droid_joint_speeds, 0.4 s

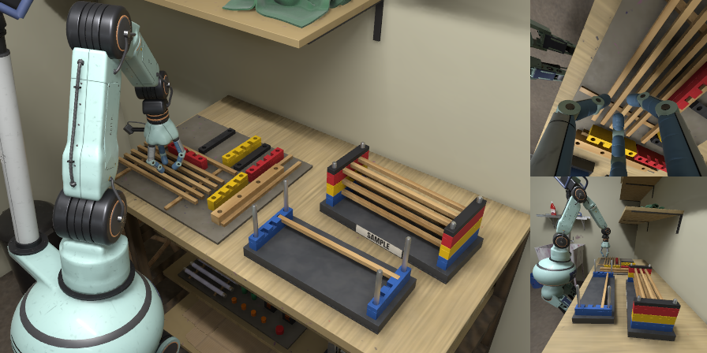R joints -32 11 124 -9 38 34, 307 198 101, -1 -1 -100, 100 8 -1, 27, tips 0 -22 147, 19 11 147, -19 10 147. Torso joints 220. Base. Camera -426 -884 1033, 57 55 -61, 67 -74 -4

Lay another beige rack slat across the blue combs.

[-0.27, 0.24, -0.14, -0.11, -0.07, 0.44, 0.81, 0.000, 0.000, 0.000, 0.000, 0.000, 0.000, 0.000, 0.000, 0.000, 0.000, 0.000, 0.000, 0.000]
